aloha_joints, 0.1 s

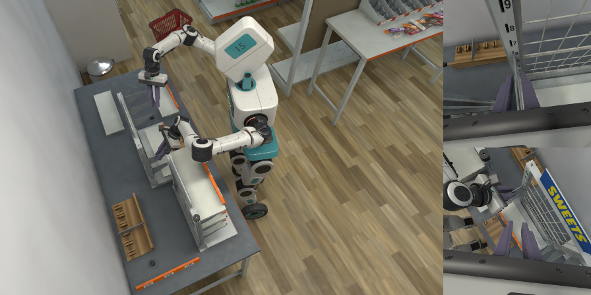R joints 119 20 -92 72 -61 86 -11, 523 -25 496, 13 32 -94, 92 -40 -1, 20. L joints 111 23 -121 110 -118 72 110, 553 132 264, 59 17 -79, 27 -96 -1, 18. Torso joints 399. Base. Camera 349 1055 1709, -8 -54 -84, -99 16 -1
[1.936, 0.405, -2.111, 1.915, -2.064, 1.257, 1.922, 0.14, 2.081, 0.357, -1.601, 1.263, -1.073, 1.507, -0.193, 0.15, 0.399, 0.000, 0.000, 0.000]

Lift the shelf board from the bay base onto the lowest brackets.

[1.979, 0.404, -2.103, 1.950, -2.026, 1.275, 1.931, 0.14, 2.050, 0.383, -1.618, 1.327, -1.098, 1.472, -0.206, 0.15, 0.400, 0.000, 0.000, 0.000]
